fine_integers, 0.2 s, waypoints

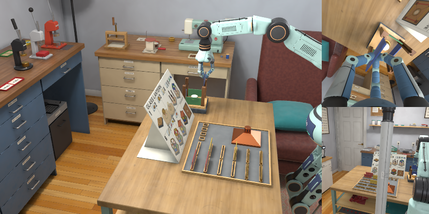R 647 -77 1058, -4 -2 -100, 100 -1 -4, 2, tips 0 -10 146, 6 5 146, -7 5 145. Base. Camera 560 1626 1780, 17 -86 -48, -98 -19 0
64718,-7684,105825,-22210,-21969,649,185,0,-1020,14627,575,521,14573,-698,538,14488,0,0,0

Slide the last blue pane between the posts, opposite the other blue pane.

64722,-7687,105225,-22242,-21997,643,0,0,-185,14236,-304,-180,13980,-92,32,14110,-13,-1,0
